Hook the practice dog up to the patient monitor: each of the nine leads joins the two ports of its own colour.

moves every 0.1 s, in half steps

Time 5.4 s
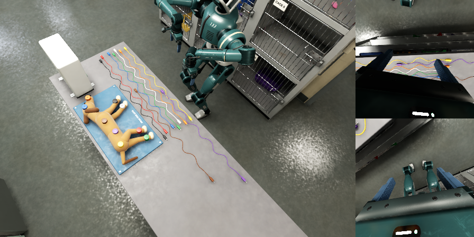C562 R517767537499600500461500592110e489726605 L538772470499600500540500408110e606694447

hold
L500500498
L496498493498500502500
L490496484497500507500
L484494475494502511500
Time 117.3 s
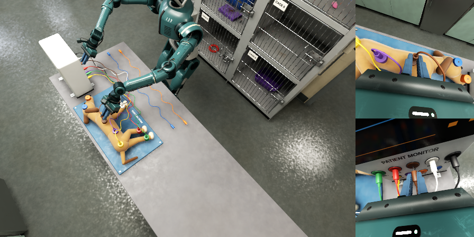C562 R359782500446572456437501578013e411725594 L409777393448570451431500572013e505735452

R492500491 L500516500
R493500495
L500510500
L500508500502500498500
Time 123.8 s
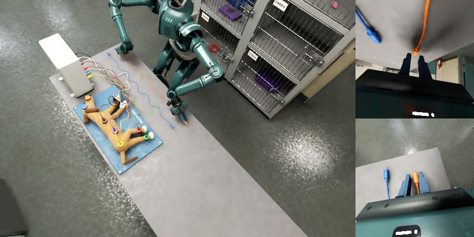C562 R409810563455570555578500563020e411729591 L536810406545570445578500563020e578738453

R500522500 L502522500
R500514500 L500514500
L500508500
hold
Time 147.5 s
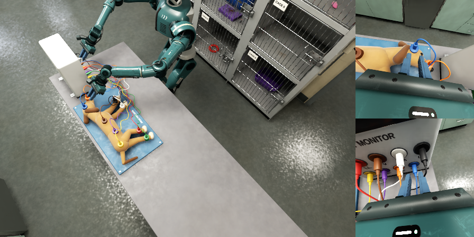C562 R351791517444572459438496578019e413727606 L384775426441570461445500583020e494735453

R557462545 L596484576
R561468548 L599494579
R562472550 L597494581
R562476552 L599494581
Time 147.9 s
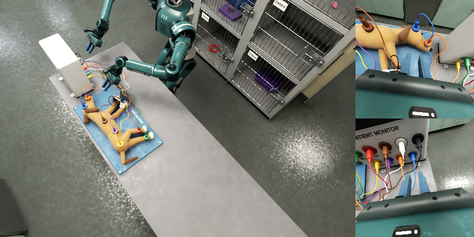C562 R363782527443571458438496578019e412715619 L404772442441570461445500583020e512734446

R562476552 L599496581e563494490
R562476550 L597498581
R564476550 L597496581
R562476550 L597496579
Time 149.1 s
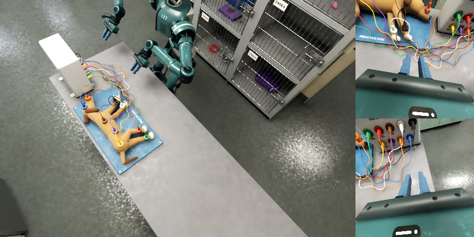C562 R390771550443571458437495578019e417704642 L446770476441571461445500583020e532734445

hold
hold
hold
hold
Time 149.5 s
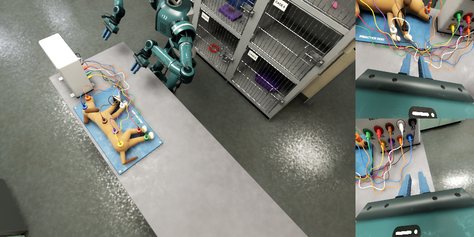C562 R390771550443571458437495578019e417704642 L446770476441571461445500583020e532734445

hold
hold
hold
hold
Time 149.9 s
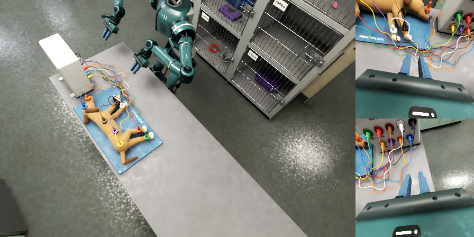C562 R390771550443571458437495578019e417704642 L446770476441571461445500583020e532734445

done
